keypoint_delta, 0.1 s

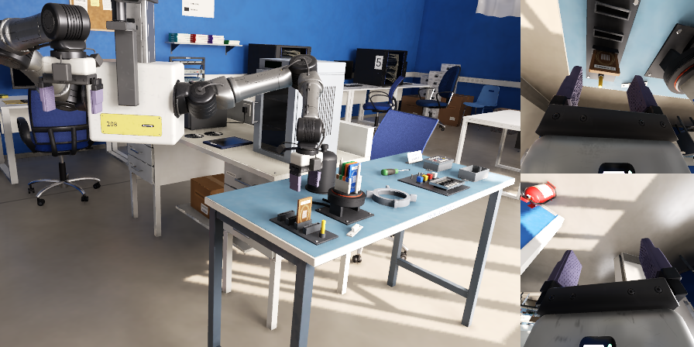R -404 157 932, 0 100 0, 100 0 -2, 94. L 161 426 1268, 0 100 0, 77 0 63, 72. Base. Camera 575, 1 30 95, 100 -5 0

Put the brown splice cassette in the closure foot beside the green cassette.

R500500501 L498514498500500500500500500 B500500500
